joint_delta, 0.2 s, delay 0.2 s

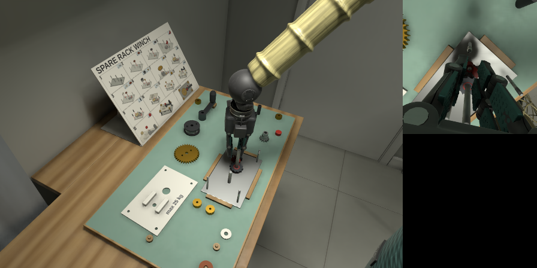R joints 144 13 28 118 -41 -42 100, 629 -73 77, 0 0 -100, -76 -65 0, 19. Torso joints 523. Camera 308 439 701, 49 -54 -69, -73 -69 2

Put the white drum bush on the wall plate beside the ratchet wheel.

R557502540495551432527517 T499
